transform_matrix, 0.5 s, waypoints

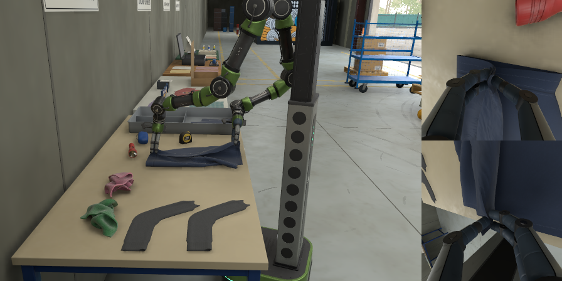R 209 51 897, -10 58 -81, 34 -74 -58, 0, tips 0 -11 145, 12 3 146, -12 3 146. L 577 260 873, 1 36 -93, 36 -87 -33, 0, tips 0 6 144, 12 -10 148, -12 -10 146. Base. Camera -324 1879 1556, 33 -89 -32, -94 -35 2
right matrix: 0.935 0.339 -0.105 0.209 0.335 -0.745 0.578 0.051 0.118 -0.575 -0.810 0.897; gripper: 0.000; thumb: 0.000 -0.011 0.145; index: 0.012 0.003 0.146; middle: -0.012 0.003 0.146
left matrix: 0.932 0.362 0.013 0.577 0.333 -0.871 0.361 0.260 0.142 -0.332 -0.932 0.873; gripper: 0.000; thumb: 0.000 0.006 0.144; index: 0.012 -0.010 0.148; middle: -0.012 -0.010 0.146
base: 0.000 0.000 0.000

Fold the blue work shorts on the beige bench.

right matrix: 0.941 0.299 -0.161 0.228 0.337 -0.766 0.547 -0.002 0.040 -0.569 -0.821 0.865; thumb: 0.000 0.017 0.128; index: 0.012 -0.018 0.134; middle: -0.012 -0.019 0.134
left matrix: 0.925 0.379 0.034 0.587 0.333 -0.849 0.410 0.233 0.184 -0.367 -0.912 0.858; thumb: 0.000 -0.021 0.127; index: 0.012 0.015 0.135; middle: -0.012 0.012 0.135
